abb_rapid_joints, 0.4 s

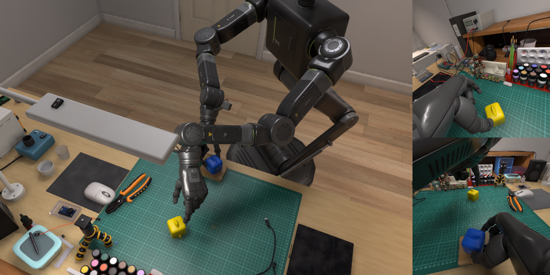R joints 78 -7 -90 66 49 -39 81, 513 275 58, -18 55 -81, 95 30 0, 27, tips 15 18 124, 15 77 125, 6 45 63, -10 43 56, -22 42 51. L joints 65 22 -23 55 -14 -92 98, 687 453 113, 36 14 -92, 7 -99 -12, 41, tips 15 -8 124, 15 -85 126, 6 -43 74, -10 -40 66, -22 -39 60. Torso joints 220. Camera 804 898 929, -27 -62 -74, -92 38 2
T_ROB_R: MoveAbsJ [78.2,-7.3,-90.3,65.9,49.5,-39.1,80.9], vmax, fine, tool0;
T_ROB_R: g_MoveTo 27.5;
T_ROB_R: Set_thumb [15.1,18.3,124.2];
T_ROB_R: Set_index [15.0,76.6,125.3];
T_ROB_R: Set_middle [6.1,45.1,62.7];
T_ROB_R: Set_ring [-10.4,43.0,55.9];
T_ROB_R: Set_little [-22.0,41.8,51.1];
T_ROB_L: MoveAbsJ [65.4,21.7,-23.5,54.7,-13.9,-91.7,97.5], vmax, fine, tool0;
T_ROB_L: g_MoveTo 40.8;
T_ROB_L: Set_thumb [15.0,-8.5,124.3];
T_ROB_L: Set_index [14.8,-85.2,125.6];
T_ROB_L: Set_middle [6.0,-43.3,73.8];
T_ROB_L: Set_ring [-9.9,-40.0,66.1];
T_ROB_L: Set_little [-21.7,-38.9,59.7];
Set_torso [220.3];

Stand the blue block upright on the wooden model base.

T_ROB_R: MoveAbsJ [78.0,-7.5,-90.3,65.5,49.4,-38.8,80.7], vmax, fine, tool0;
T_ROB_R: g_MoveTo 31.7;
T_ROB_R: Set_thumb [15.2,14.7,124.4];
T_ROB_R: Set_index [15.0,79.8,125.4];
T_ROB_R: Set_middle [6.1,45.1,62.6];
T_ROB_R: Set_ring [-10.6,43.3,55.6];
T_ROB_R: Set_little [-21.6,41.8,51.2];
T_ROB_L: MoveAbsJ [65.4,21.7,-23.5,54.6,-13.9,-91.7,97.5], vmax, fine, tool0;
T_ROB_L: g_MoveTo 40.9;
T_ROB_L: Set_thumb [14.9,-8.5,124.3];
T_ROB_L: Set_index [14.9,-85.4,125.6];
T_ROB_L: Set_middle [6.0,-43.6,73.6];
T_ROB_L: Set_ring [-9.9,-39.9,66.2];
T_ROB_L: Set_little [-21.5,-38.9,59.7];
